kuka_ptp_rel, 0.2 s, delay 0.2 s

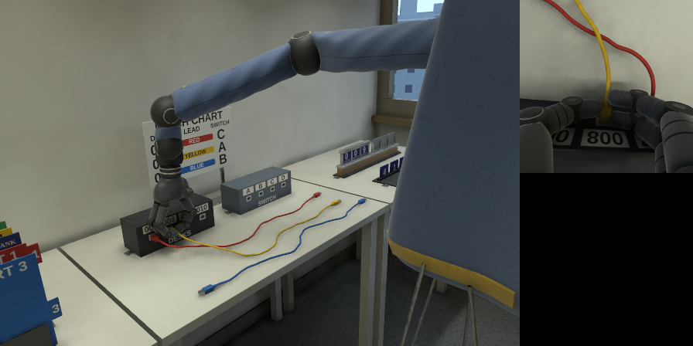R joints 90 1 -109 71 -68 7 68, 833 169 45, 1 6 -100, -6 100 6, 6, tips 0 -16 158, 15 11 159, -15 14 160. Torso joints 691. Base. Camera -128 712 565, 69 -65 -31, -69 -72 -5

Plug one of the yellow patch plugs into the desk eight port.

PTP_REL {A1 -0.06, A2 0.54, A3 0.17, A4 0.67, A5 0.46, A6 -0.38, A7 0.05}
GRIP(15.4)
SET_thumb({thumb_x 0.0, thumb_y -23.0, thumb_z 11.0})
SET_index({index_x 0.0, index_y 22.1, index_z 7.0})
SET_middle({middle_x 0.0, middle_y 21.0, middle_z 7.0})
